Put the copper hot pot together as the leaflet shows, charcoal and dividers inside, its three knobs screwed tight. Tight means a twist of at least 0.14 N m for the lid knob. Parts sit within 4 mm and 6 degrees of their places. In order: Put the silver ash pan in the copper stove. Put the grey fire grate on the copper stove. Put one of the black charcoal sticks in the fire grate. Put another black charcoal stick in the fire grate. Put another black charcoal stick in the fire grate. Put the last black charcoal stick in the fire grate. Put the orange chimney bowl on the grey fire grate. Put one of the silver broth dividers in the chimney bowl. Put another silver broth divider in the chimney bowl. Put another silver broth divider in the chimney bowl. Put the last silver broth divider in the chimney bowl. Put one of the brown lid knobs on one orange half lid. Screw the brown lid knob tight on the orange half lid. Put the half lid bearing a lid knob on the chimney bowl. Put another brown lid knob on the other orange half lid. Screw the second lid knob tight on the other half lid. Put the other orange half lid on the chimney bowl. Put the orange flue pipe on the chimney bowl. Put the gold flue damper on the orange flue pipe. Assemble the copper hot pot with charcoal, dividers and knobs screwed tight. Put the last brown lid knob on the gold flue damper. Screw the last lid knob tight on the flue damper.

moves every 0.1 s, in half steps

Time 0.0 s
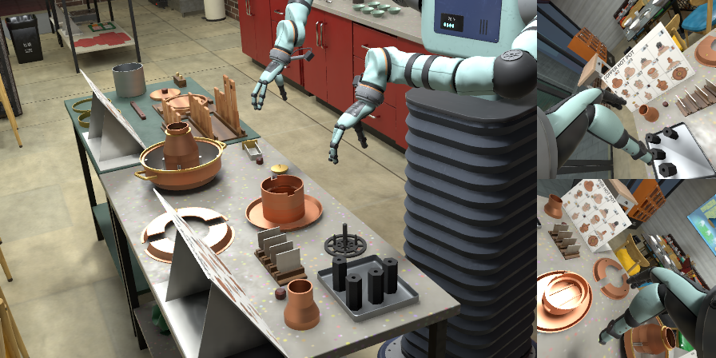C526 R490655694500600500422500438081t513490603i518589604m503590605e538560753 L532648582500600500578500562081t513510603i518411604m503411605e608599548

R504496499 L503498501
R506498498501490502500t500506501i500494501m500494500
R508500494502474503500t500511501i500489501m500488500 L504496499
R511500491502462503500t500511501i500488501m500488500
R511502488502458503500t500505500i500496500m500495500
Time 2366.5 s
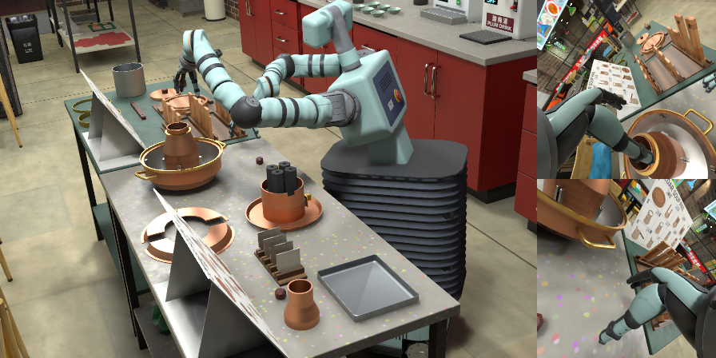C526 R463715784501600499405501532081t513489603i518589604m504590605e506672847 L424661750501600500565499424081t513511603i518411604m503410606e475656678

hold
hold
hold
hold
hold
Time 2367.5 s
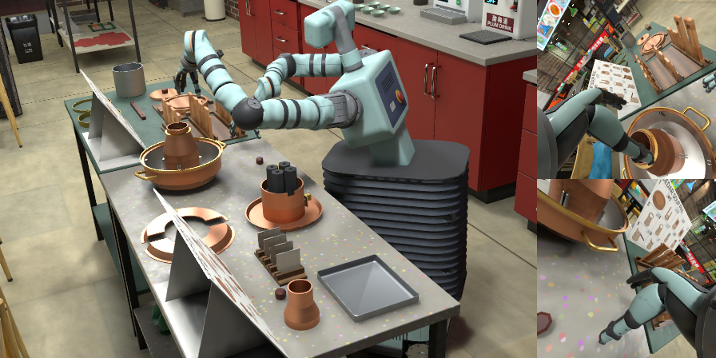C526 R464715782500600500405500532081t513489603i518589604m504590605e506672847 L425661747501600501565500424081t513511603i518411604m503410606e475656678

hold
hold
hold
hold
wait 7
B496503500
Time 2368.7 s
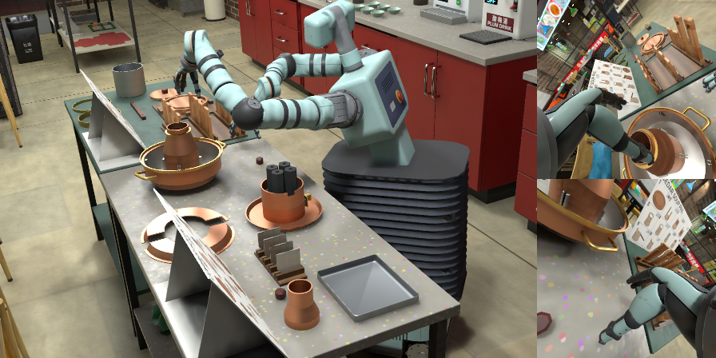C526 R464715782500600500405500532081t513489603i518589604m504590605e506672847 L425661747501600500565500424081t513511603i518411604m503410606e475656678

B487512500
B478521501
B475523501
B480518501
B491509501
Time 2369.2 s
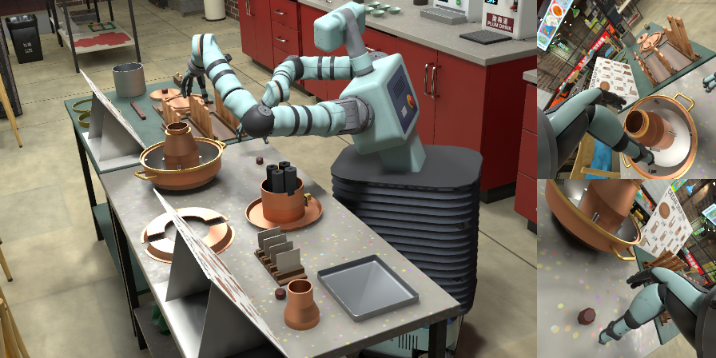C526 R471714767500600501405499532081t513489603i518589604m504590605e512672834 L432660731500600502565501424081t513511603i518411604m503410606e481656665

hold
hold
hold
hold
hold
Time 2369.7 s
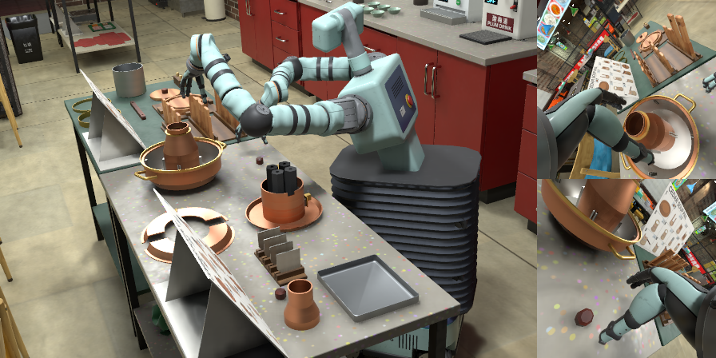C526 R470714769500600500405500532081t513489603i518589604m504590605e512672834 L431660733500600501565500424081t513511603i518411604m503410606e481656665

hold
hold
hold
hold
hold
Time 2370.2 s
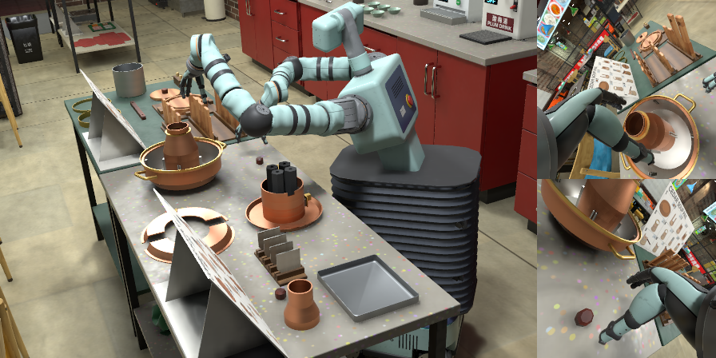C526 R470715769500600500405500532081t513489603i518589604m504590605e512672834 L431661733501600500565500424081t513511603i518411604m503410606e481656665

hold
hold
hold
B505495500
B516486499
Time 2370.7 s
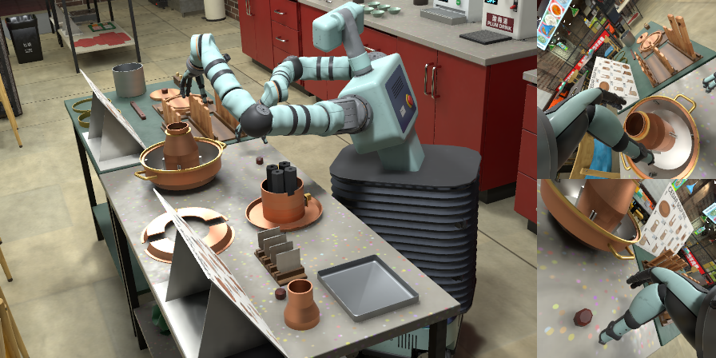C526 R469714770500600500405500532081t513489603i518589604m504590605e511672835 L430660734500600501565501424081t513511603i518411604m503410606e480656666

B524479498
B525479497
B518485498
hold
hold
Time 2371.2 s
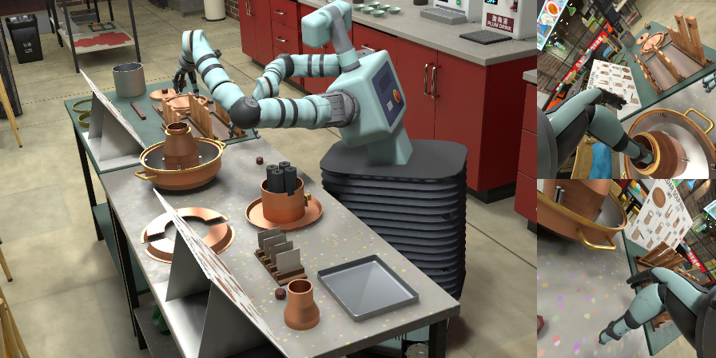C526 R463715783500600499405500532081t513489603i518589604m504590605e506672847 L424661748501600500565500424081t513511603i518411604m503410606e474656678

hold
hold
hold
hold
hold
